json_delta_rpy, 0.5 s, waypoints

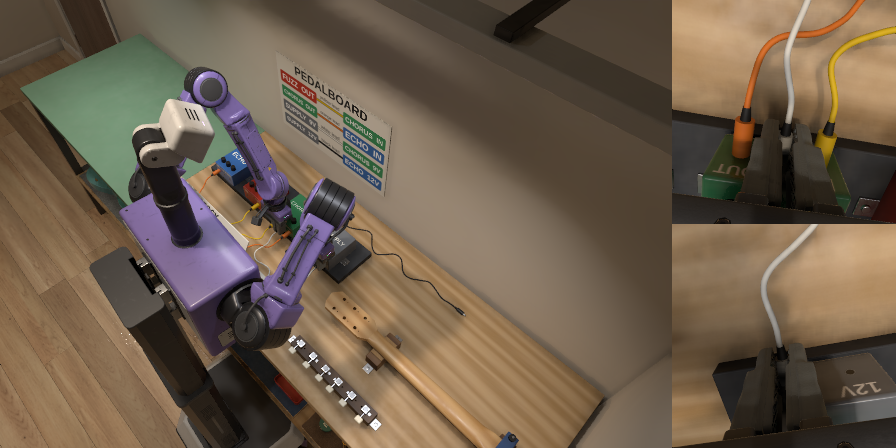R 379 -29 906, 0 0 -100, -8 100 0, 11. L 365 160 905, 0 0 -100, -8 100 0, 11. Base. Camera -99 -709 2214, 38 47 -80, 77 -63 -1

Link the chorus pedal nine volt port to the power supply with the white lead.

{"right": {"position": {"x": 2.1, "y": -0.6, "z": 3.0}, "rotation": {"roll": 0.0, "pitch": -0.1, "yaw": 0.4}, "grip": 0.27}, "left": {"position": {"x": 2.2, "y": 0.4, "z": 2.9}, "rotation": {"roll": 0.0, "pitch": -0.2, "yaw": 0.1}, "grip": 0.27}, "base": {"forward": -0.2, "left": 0.0, "turn_left": 0.0}}
